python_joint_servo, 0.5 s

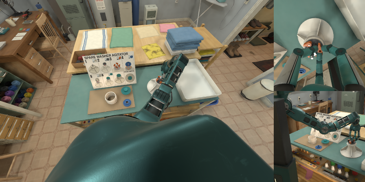R joints 63 48 64 32 -88 129, 392 -482 156, -1 0 -100, -99 11 1, 12, tips 0 -13 152, 13 8 152, -13 7 152. Torso joints 748. Camera 88 -34 767, 43 -26 -86, -51 -86 0
arm.servo_j([1.096, 0.839, 1.120, 0.560, -1.536, 2.255])
arm.gripper.move(0.012)
arm.move_thumb(0.000, -0.013, 0.152)
arm.move_index(0.013, 0.008, 0.152)
arm.move_middle(-0.013, 0.007, 0.152)
torso.move(0.748)

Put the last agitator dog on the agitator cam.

arm.servo_j([1.099, 0.847, 1.074, 0.588, -1.542, 2.172])
arm.gripper.move(0.000)
arm.move_thumb(0.000, -0.010, 0.152)
arm.move_index(0.007, 0.004, 0.149)
arm.move_middle(-0.008, 0.007, 0.150)
